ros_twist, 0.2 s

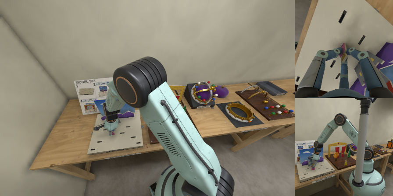R 444 284 47, 5 24 -97, 97 -25 -1, 0, tips 0 -10 146, 5 5 146, -5 5 146. Base. Camera 44 178 700, 65 -28 -70, -39 -92 0

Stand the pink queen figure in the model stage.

twist: {linear: {x: 0.000, y: 0.000, z: 0.007}, angular: {x: 0.00, y: 0.00, z: 0.00}}
gripper: {position: 0.000}
thumb: {thumb_x: 0.000, thumb_y: -0.091, thumb_z: 0.054}
index: {index_x: 0.100, index_y: 0.061, index_z: 0.085}
middle: {middle_x: -0.100, middle_y: 0.061, middle_z: 0.085}
cmd_vel: {linear: {x: 0.000, y: 0.000}, angular: {z: 0.00}}
